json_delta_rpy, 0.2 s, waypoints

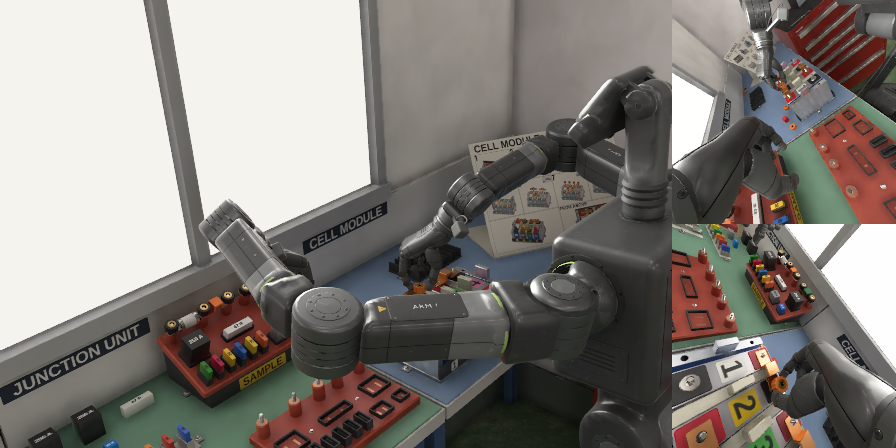R 442 32 978, 0 0 -100, 81 58 0, 10, tips 15 29 124, 16 64 125, 6 45 63, -10 42 56, -22 42 51. L 487 332 1055, 0 0 -100, -1 100 0, 24, tips 15 -19 124, 15 -74 126, 6 -43 74, -10 -40 66, -22 -39 59. Base. Camera -412 1020 1724, 68 -61 -41, -69 -72 -8

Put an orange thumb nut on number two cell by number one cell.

{"right": {"position": {"x": -0.2, "y": 0.8, "z": -1.1}, "rotation": {"roll": 0.0, "pitch": 0.2, "yaw": -40.2}, "grip": 0.00, "thumb": {"thumb_x": 0.9, "thumb_y": 11.2, "thumb_z": -2.9}, "index": {"index_x": 1.5, "index_y": -11.2, "index_z": -3.2}, "ring": {"ring_x": -0.1, "ring_y": 0.2, "ring_z": -0.1}, "little": {"little_x": 0.5, "little_y": 0.2, "little_z": 0.6}}, "left": {"position": {"x": 0.8, "y": 0.7, "z": -0.6}, "rotation": {"roll": 0.0, "pitch": 0.1, "yaw": 0.2}, "grip": 0.27, "thumb": {"thumb_x": 0.2, "thumb_y": 0.9, "thumb_z": 0.2}, "index": {"index_x": -0.1, "index_y": 0.1, "index_z": 0.0}, "middle": {"middle_x": 0.0, "middle_y": -0.1, "middle_z": -0.3}, "ring": {"ring_x": -0.1, "ring_y": 0.8, "ring_z": -0.6}, "little": {"little_x": 0.2, "little_y": 0.0, "little_z": 0.0}}, "base": {"forward": -0.4, "left": 0.1, "turn_left": 0.0}}
